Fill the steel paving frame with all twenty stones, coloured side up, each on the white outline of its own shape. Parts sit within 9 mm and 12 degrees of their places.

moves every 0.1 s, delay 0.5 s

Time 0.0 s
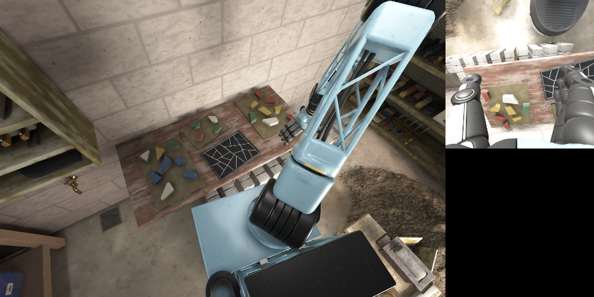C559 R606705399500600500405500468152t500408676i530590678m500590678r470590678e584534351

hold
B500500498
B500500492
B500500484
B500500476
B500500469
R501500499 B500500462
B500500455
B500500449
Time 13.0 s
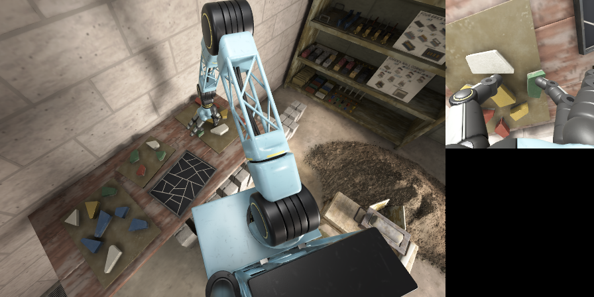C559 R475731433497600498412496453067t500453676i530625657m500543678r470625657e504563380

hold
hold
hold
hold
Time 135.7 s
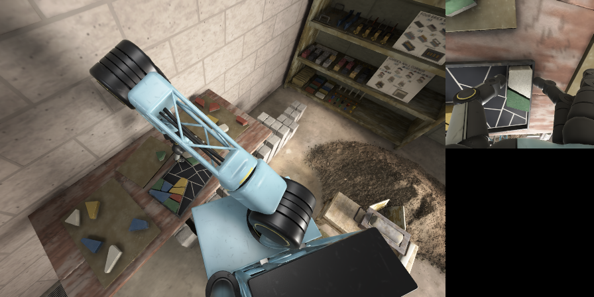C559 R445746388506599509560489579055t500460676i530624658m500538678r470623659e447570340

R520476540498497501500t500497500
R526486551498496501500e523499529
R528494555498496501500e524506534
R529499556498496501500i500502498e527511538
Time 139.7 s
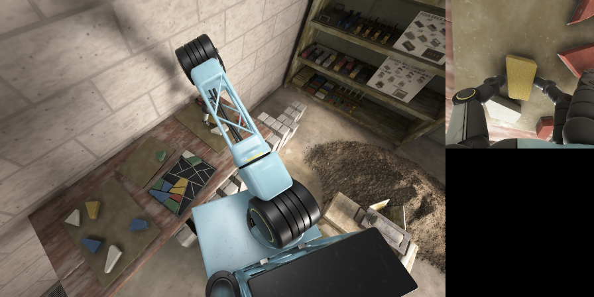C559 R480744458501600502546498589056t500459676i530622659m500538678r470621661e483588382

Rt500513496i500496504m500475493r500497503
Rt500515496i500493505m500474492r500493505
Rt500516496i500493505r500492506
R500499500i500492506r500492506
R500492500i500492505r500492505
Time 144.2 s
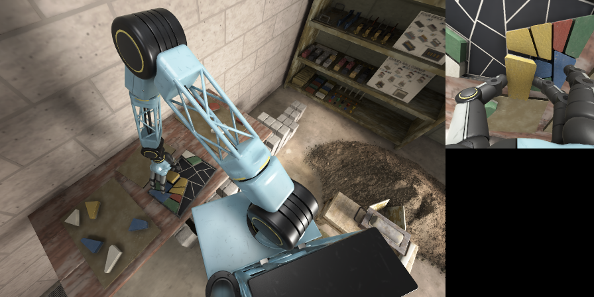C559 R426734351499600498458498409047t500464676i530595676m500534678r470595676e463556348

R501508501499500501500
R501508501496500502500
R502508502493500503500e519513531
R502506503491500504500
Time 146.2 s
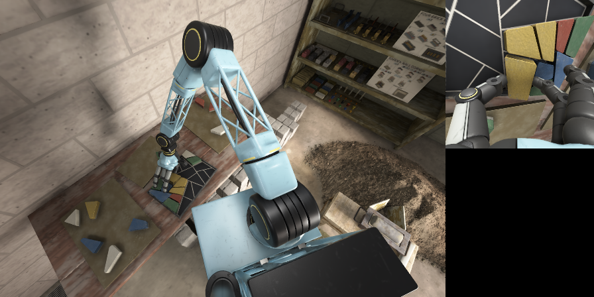C559 R427744353487595471461468414047t500464676i530595676m500534678r470595676e490577381

Rm500500499
Rt500497500i500510495m500503500r500510495
Rt500496500i500517491m500504500r500519489
Ri500519489r500520488
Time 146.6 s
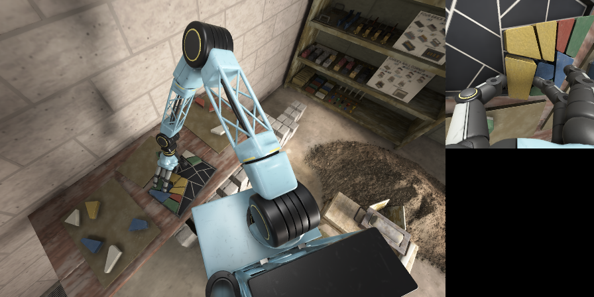C559 R427744353487595471461468414050t500463676i530595676m500536679r470595676e490577381

Ri500515490r500517488
Ri500509493r500511492
Ri500506495r500508494
Ri500505496
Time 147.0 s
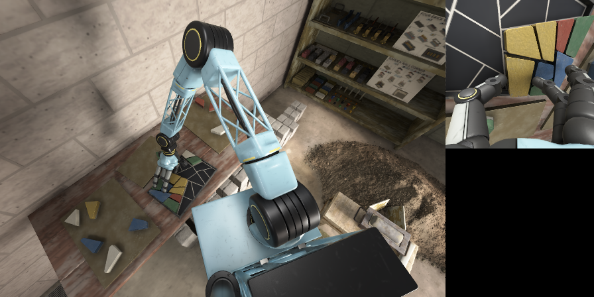C559 R427744353487595471461468414052t500461676i530600674m500537678r470601673e490577381

hold
Ri500505496
Rt500499500i500503497
R500494500t500496500i500502498m500504500
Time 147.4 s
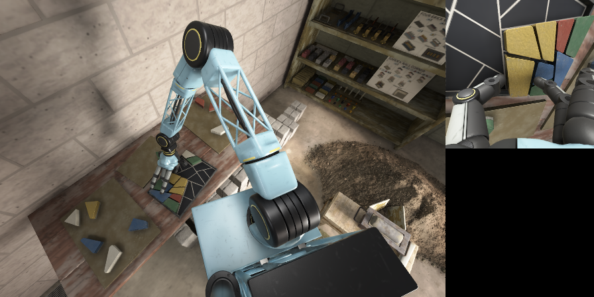C559 R427744353487595471461468414057t500459676i530618663m500539678r470620661e490577381

R500485500t500492500i500503497m500507500r500500499
R499475502500505499500m500507500
R498469504501512499500r500502498
R495472508502520499500
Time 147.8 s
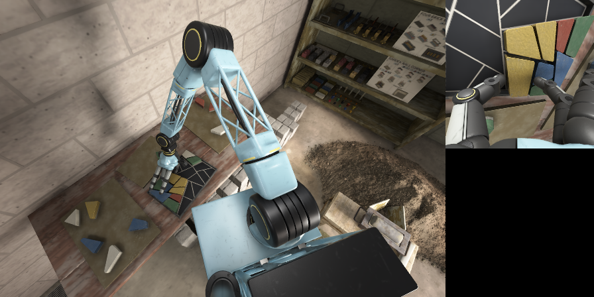C559 R427744353487595471461468414057t500459676i530623659m500539678r470624657e490577381

R492480512503528498500
R490489516503533496500
R488496517503535496500
R488499517503535496500
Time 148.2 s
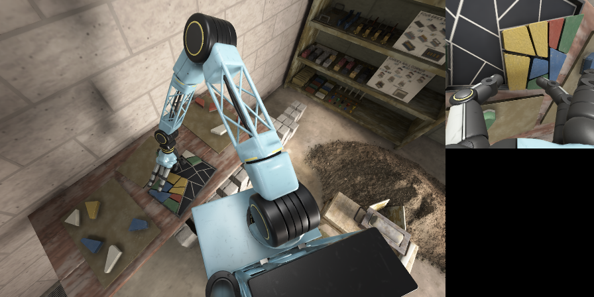C559 R427736354486595472456468416070t500452676i530622659m500546678r470621661e492572380

R489500518502535496500
R488500519502535496500
R488500518502534495500
R487500517501534495500
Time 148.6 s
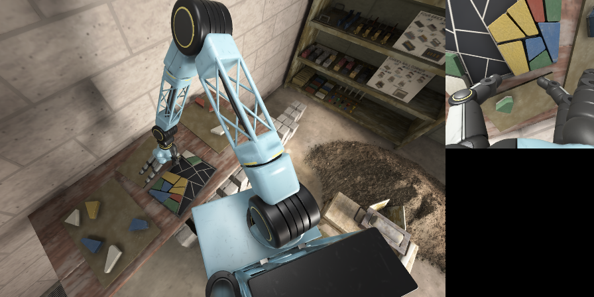C559 R423729360480596483423474442072t500451676i530622659m500547678r470623658e488559370

R487500518501535495500
R488500519500535495500
R487500519499534495500
R488501518499534495500
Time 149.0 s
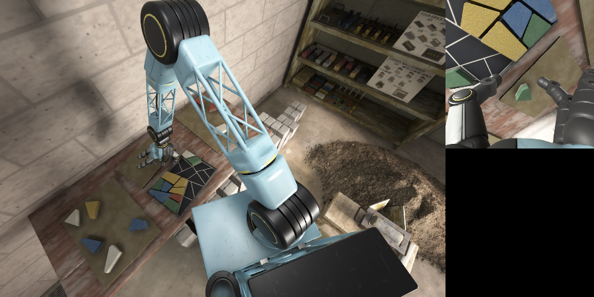C559 R418729368480598496403480489072t500451676i530622659m500547678r470623658e475555358

R488502518498535496500
R488504518498534496500e470519475
R490507518498533497500e472523480
R490509514498528498500
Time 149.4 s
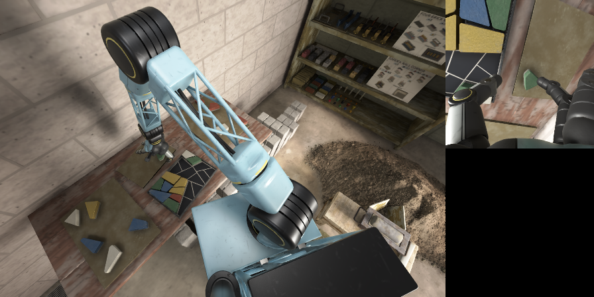C559 R412728376487599504409487540072t500451676i530622659m500547678r470623658e461555344

R493510511498522498500
R497508507499515499500
R498505503500507500500
R500502501500502500500
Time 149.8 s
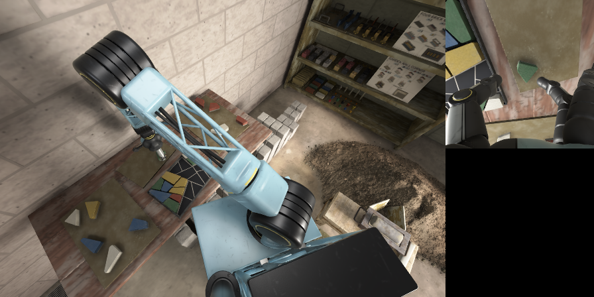C559 R407730384496600504441494581072t500451676i530622659m500547678r470623658e448562332

hold
hold
R500500500
hold
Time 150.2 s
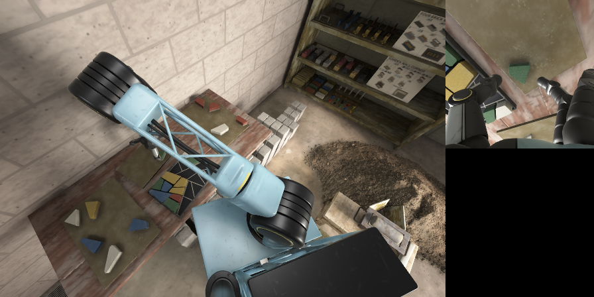C559 R405733387499600502467498594072t500451676i530622659m500547678r470623658e441570329

hold
R501506499t500502500i500502498m500498500r500501498
R501512499t500505500m500495500
R501518499
R501520499t500505500i500503497m500495500
R501517499t500505500m500495500
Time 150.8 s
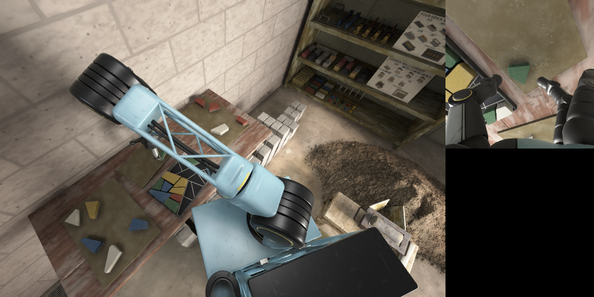C559 R404734388499600502468498595072t500451676i530622659m500547678r470623658e440571329

R501512499t500505500m500495500
R500506500t500505500m500495500
R500502500t500505500m500495500
Rt500505500m500495500
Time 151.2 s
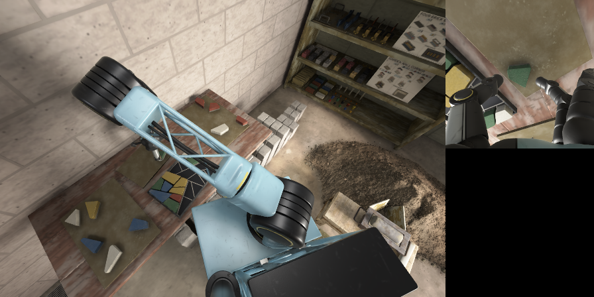C559 R405739388500600502468498595065t500454676i530621660m500543678r470620661e439575330

Rt500505500m500494500
Rt500505500m500494500
Rt500501500m500498500
Rt500506498i500502498m500490497r500504497
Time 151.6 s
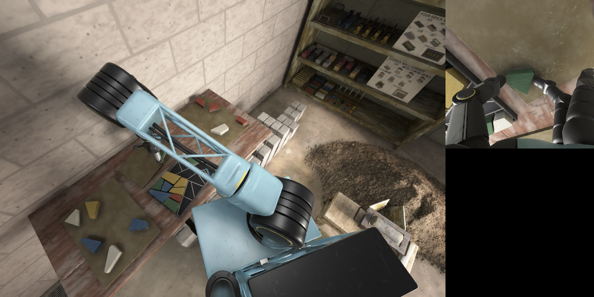C559 R405744387500600502468498595055t500459676i530621661m500538678r470619662e438579332

Rt500512497i500498501m500481494r500499500
Rt500516496i500495504m500476492r500495504
Rt500515496i500494505r500492506
R500498500t500516495i500495503m500476492r500492506
R500492500i500496502r500492505
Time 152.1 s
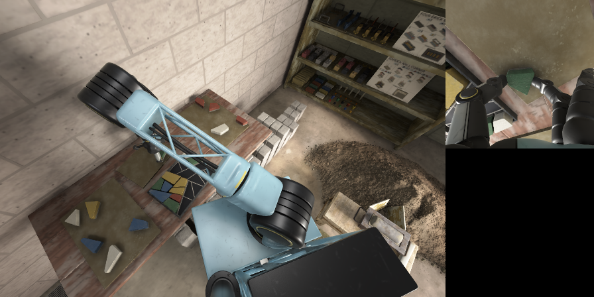C559 R405744387499600502468498595046t500464676i530621661m500533679r470619662e438579332

R501483500t500516496i500496502r500492505
R502474500500499500500i500492505r500492505
R505469498500496500500i500492505r500492505
R514474495500487500500
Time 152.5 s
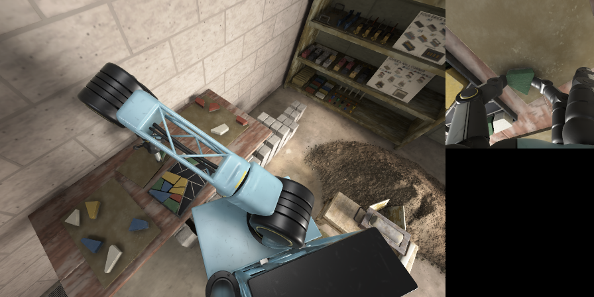C559 R405744387499600502468498595043t500465676i530613667m500531678r470616665e438579332

R526483492500477500500
R539492489499469500500
R547497486499465500500
R550499485499463500500
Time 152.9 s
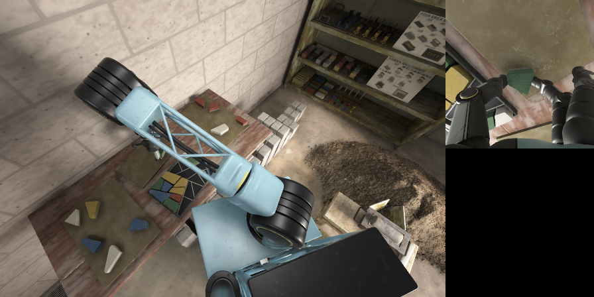C559 R405738387499600502468498595043t500465675i530607670m500532678r470606671e440574331

R551499484499463499500
R551499484500463499500
R551500483500463500500
R551499484499463500500
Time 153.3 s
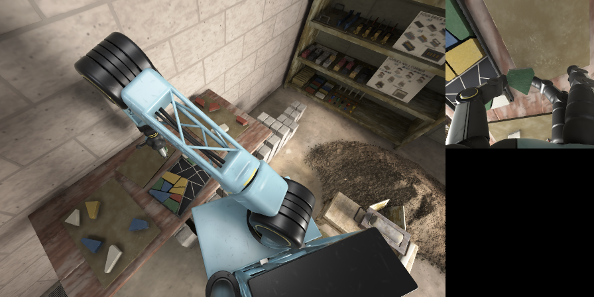C559 R416730384498600502440497580043t500465675i530601674m500531678r470600674e449562335

R552500485499463499500
R551500485499463499500
R550501484499464499500
R548504485500464500500
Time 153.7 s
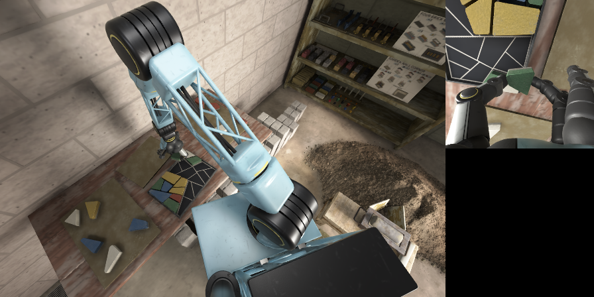C559 R437730377498600502407497536043t500465675i530601674m500531678r470600674e465553346

R544506486500466500500
R534507489499473499500
R524507492499480499500
R514506496500488500500
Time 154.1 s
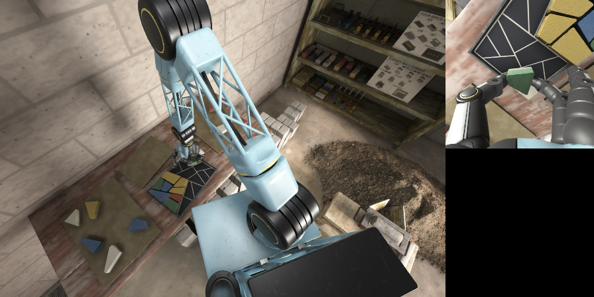C559 R460730371498600500402498480043t500465675i530601674m500531678r470600674e479549355

R506504498500495500500
hold
hold
hold
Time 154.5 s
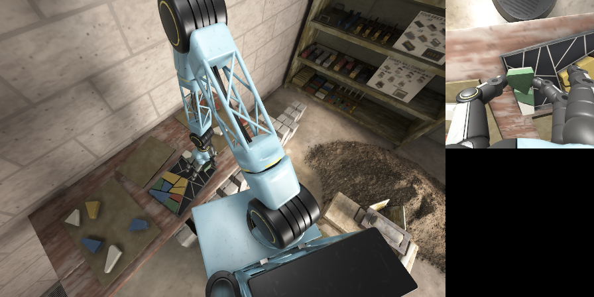C559 R478733365498600499424498435043t500465675i530601674m500531678r470600674e486549360

hold
hold
Ri500508495r500508495
Ri500509494r500509494
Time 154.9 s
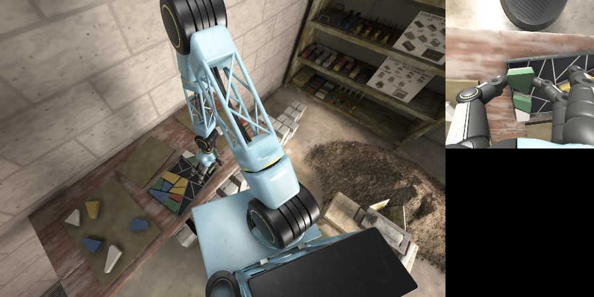C559 R482735364498600498432497427043t500465675i530601674m500531678r470600674e486551362

Ri500509494r500509494
Ri500509494r500509494
Ri500509494r500509494
Ri500509493r500509494
Ri500508493r500509493
hold
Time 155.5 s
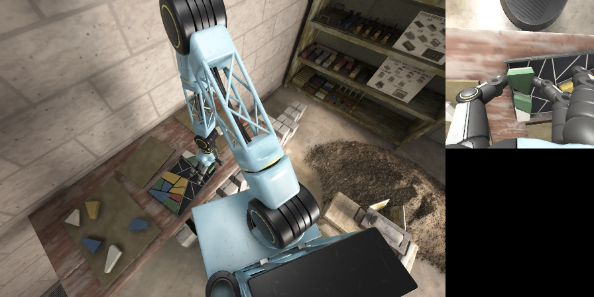C559 R482735364498600498431498427043t500465675i530606671m500531678r470606671e485551361

hold
R501501501501500500500
R502503501502500501500
R502506500
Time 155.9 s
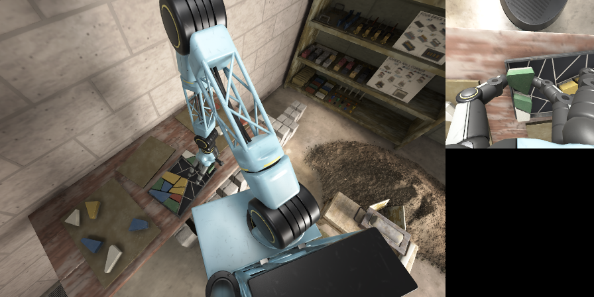C559 R482735364498600498431498427043t500465675i530617663m500531678r470617663e485551361

R501508500501500500500
R501511500502500499500
R500514499502500498500e478515497
R499514499502500497500
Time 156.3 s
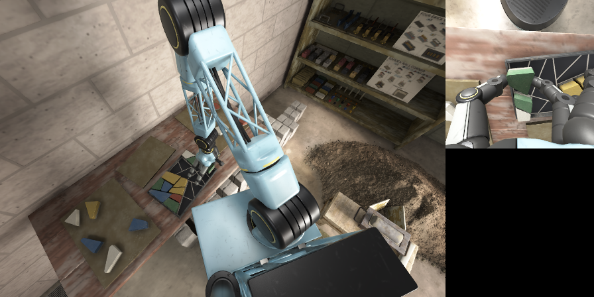C559 R482735364498600499431498427043t500465675i530623658m500531678r470620661e484551361

R500513500503500496500
R499510500503500497500
R499508499503500497500
R500504500
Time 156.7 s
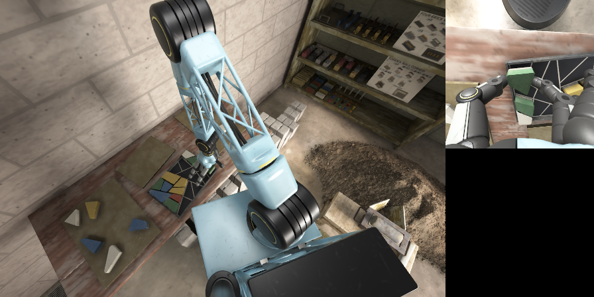C559 R482740364498600501431500427043t500465675i530623658m500531678r470620661e479555361

R500502499
hold
hold
hold
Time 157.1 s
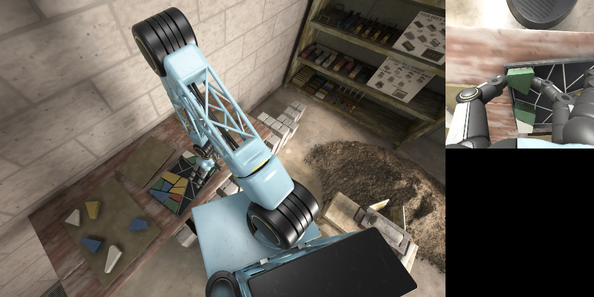C559 R482745364503600505431505427043t500465675i530623658m500531678r470620661e469561358

Rt500508499i500501499m500487497r500502499
Rt500499500i500499500m500499500r500501500
Ri500500501m500501500
hold
Rt500500499m500500499r500499501
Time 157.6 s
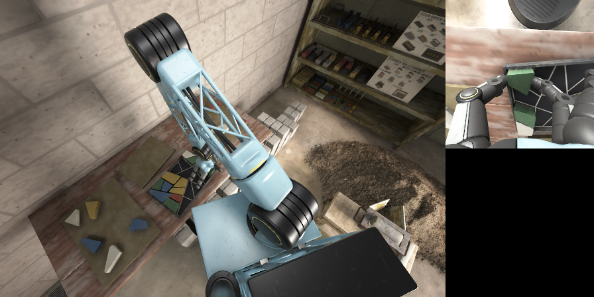C559 R482746364504600506432507427043t500465675i530623658m500531678r470620661e464563355

Rt500499500i500499501m500500499
Rt500496500m500503500
Rt500496500i500500499m500504500
Rt500497500
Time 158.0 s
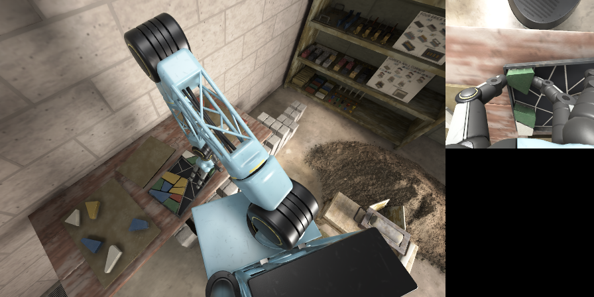C559 R482746364504600506432507427047t500464676i530624658m500534678r470622660e464563355

Rt500499500i500502498r500502498
Ri500502498r500503497
Ri500506495
Ri500503497r500505496
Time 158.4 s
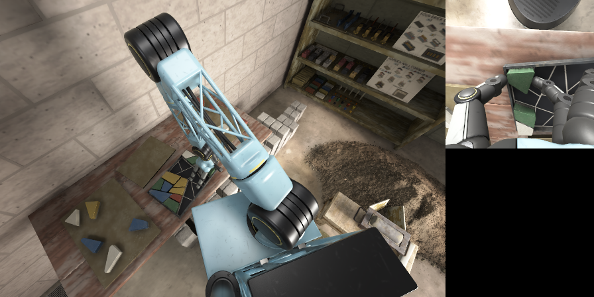C559 R482746364504600506432507427050t500462676i530623659m500535678r470621661e464563355

Ri500505496
Ri500503497
R500495500t500496500m500504500r500501499
R500486500t500493500m500507500
R496475498500501500500t500490500m500510500
